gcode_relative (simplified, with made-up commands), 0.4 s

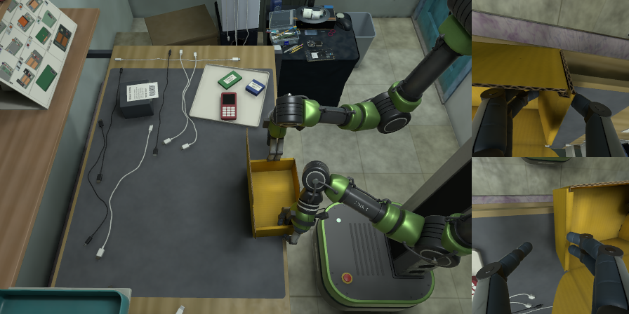R 522 -145 882, 11 22 -97, -9 97 21, 55, tips 0 -37 146, 12 33 147, -12 36 147. L 484 111 824, 31 4 -95, -7 100 2, 28, tips 0 19 145, 12 -28 146, -12 -24 147. Base. Camera 623 476 1890, 1 -51 -86, -100 -1 -1

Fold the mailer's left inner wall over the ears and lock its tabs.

T1 G91 G1 X0.0 Y0.0 Z0.0 A0.0 B0.0 C0.0 S53.9
T1 M100 (index) 0.0 1.2 0.1
T2 G91 G1 X0.2 Y7.1 Z1.8 A-7.5 B-0.5 C-0.1 S22.0
T2 M100 (thumb) 0.0 -5.7 0.2
